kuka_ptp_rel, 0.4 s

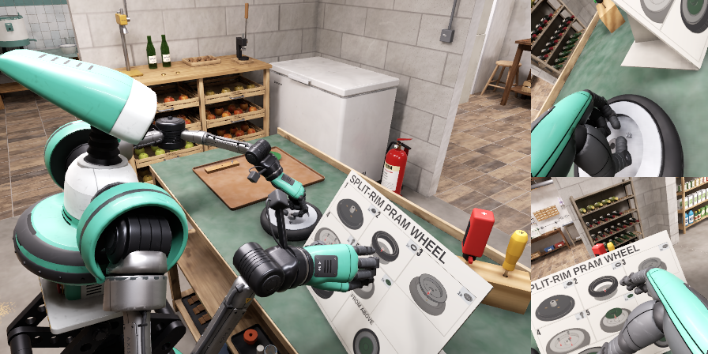R joints -15 36 76 139 79 -77 61, 376 -433 1058, 64 52 -56, 68 -73 9, 96, tips 15 -12 123, 21 106 124, 4 106 125, -13 107 122, -28 104 102. L joints 95 24 -85 93 71 -57 21, 550 -75 865, 1 -1 -100, -63 78 -1, 4, tips 18 -33 107, 18 -61 108, 7 -43 74, -10 -40 66, -21 -39 60. Torso joints 172. Base. Camera -52 -812 1523, 50 72 -48, 82 -57 0

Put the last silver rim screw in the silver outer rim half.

L: PTP_REL {A1 0.43, A2 0.62, A3 0.42, A4 0.63, A5 0.22, A6 -0.64, A7 0.42}
L: GRIP(6.9)
L: SET_thumb({thumb_x 0.0, thumb_y 3.1, thumb_z 0.6})
L: SET_index({index_x 0.2, index_y -2.1, index_z 0.1})
